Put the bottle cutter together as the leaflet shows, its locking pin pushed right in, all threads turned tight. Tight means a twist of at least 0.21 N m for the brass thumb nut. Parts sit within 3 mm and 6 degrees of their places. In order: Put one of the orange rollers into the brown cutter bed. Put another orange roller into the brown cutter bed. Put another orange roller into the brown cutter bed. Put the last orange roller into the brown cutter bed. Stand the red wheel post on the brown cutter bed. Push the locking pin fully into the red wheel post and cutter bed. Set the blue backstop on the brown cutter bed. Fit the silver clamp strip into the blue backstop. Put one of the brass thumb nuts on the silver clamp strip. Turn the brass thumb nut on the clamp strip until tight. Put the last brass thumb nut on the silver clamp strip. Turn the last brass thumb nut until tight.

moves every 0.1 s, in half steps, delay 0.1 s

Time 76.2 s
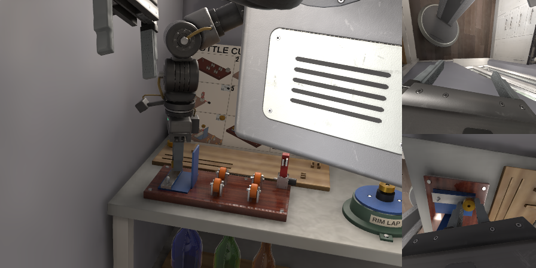C520 R492614500500600500511500599027e544514503 L477535410512584448461456419110e462443389

R498500499501628502500
R498500499501628502500
R498500499500628500500
R498500499500628500500
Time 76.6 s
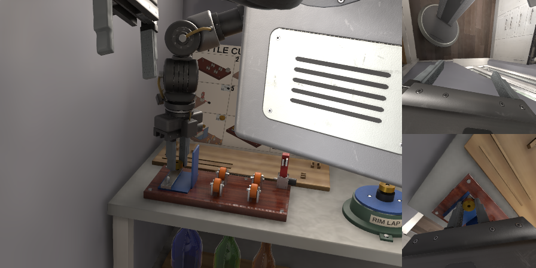C520 R492614500500600500578500563027e546518503 L477535410512584448461456419110e462443389

R498500501502628499500e500514494
R498500501502628499500e497504497
R498500501500628500500e496500499
R498500501500628500500e498498501
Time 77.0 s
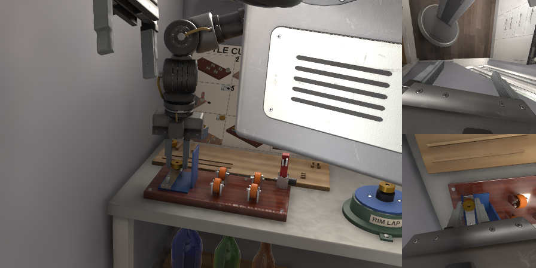C520 R492614500500600500595500468027e547522502 L477535410512584448461456419110e462443389

R498500501500630500500e500498500
R498500501500628500500e500498500
R500500500500628500500e496502499
R500500500500628500500e498500501
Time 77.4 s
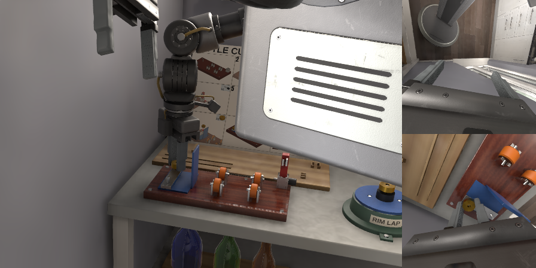C520 R492614500500600500534500406027e547522502 L477535410512584448461456419110e462443389

R500500500500628500500e500502500
R500500500500628500500e500500500
R500500500500630500500e500502500
R500500500500628500500e500502500
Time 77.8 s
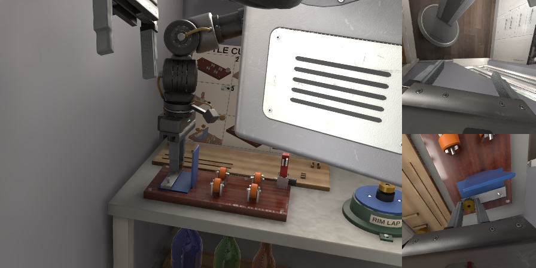C520 R492614500500600500449500414027e547522502 L477535410512584448461456419110e462443389

R500500500500620500500
R499500498500578500500
R499500498500534500500
hold
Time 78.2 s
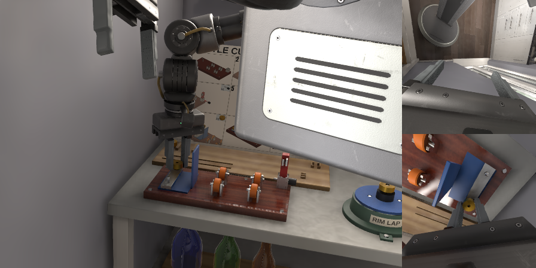C520 R492614500500600500410500456027e548524501 L477535410512584448461456419110e462443389

hold
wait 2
R499500498500452500510
R499500498500404500500e491478505
R500500500500378500500
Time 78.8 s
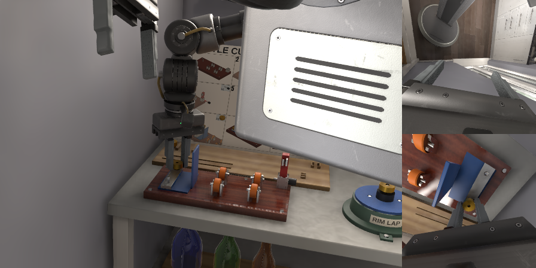C520 R492614500500600500421500439036e547522502 L477535410512584448461456419110e462443389

R500500500500376500500
R500500500500376500500
R500498500500376500500e487472504
R502498501500374500500
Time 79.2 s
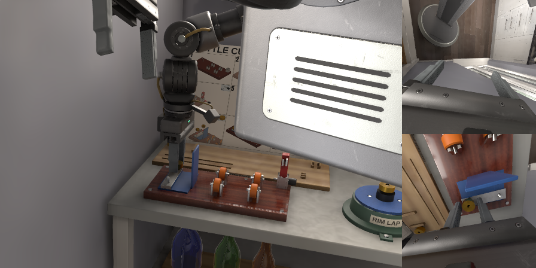C520 R491614500500600500495500400037e545517503 L477535410512584448461456419110e462443389

R502500499500374500500
R500500500500376500500
R500500500500376500500e481470499
R500498500500376500500
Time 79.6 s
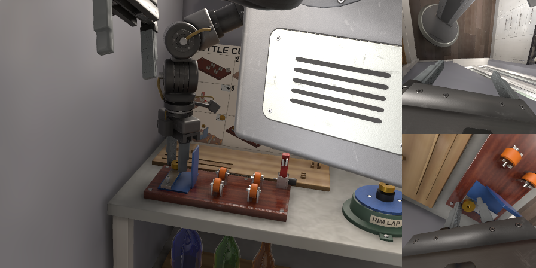C520 R492614500500600500573500432037e543511503 L477535410512584448461456419110e462443389

R500498500500374500500
R499498498500376500500
R500500500500376500500
R500500500500376500500
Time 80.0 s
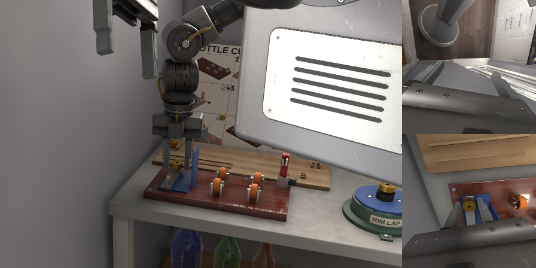C520 R492614500500600500599500513037e539506502 L477535410512584448461456419110e462443389

R500500500500376500500
R500498500500376500500e496492499
R500500500500376500500e502502501
R500500500498376501500e502500501
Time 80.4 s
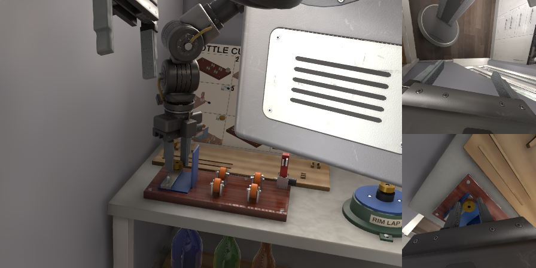C520 R492614500500600500564499577037e538503502 L477535410512584448461456419110e462443389

R500500500500376500500e500498500
R500498500500376500500e502504501
R499498498500376500500e502504501
R502500499500376500500e498500501
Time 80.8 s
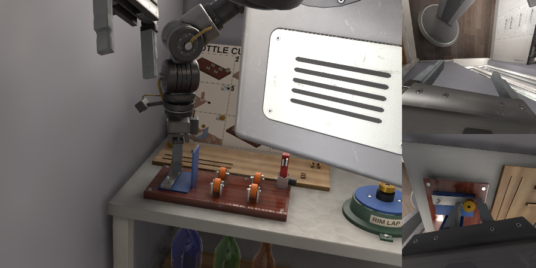C520 R492614500500600500471500596037e538504502 L477535410512584448461456419110e462443389

R500500500500376500500e498496499
R500500500500376500500
R500500500500382500500
R499500498500422500500
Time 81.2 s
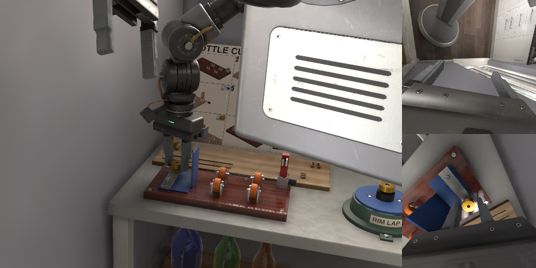C520 R492614500500600500413500550037e537503502 L477535410512584448461456419110e462443389

hold
R500498500
hold
hold
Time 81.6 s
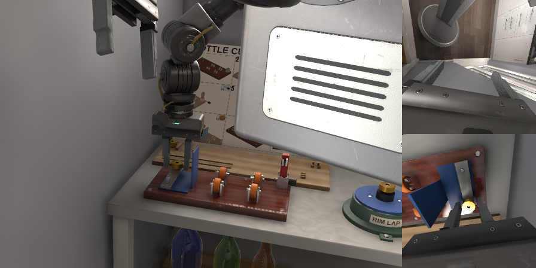C520 R492614500500600500402500518037e536501501 L477535410512584448461456419110e462443389

R500500500500500500500
R500500500500508500486
R499500498500548500500
R500500500500592500500
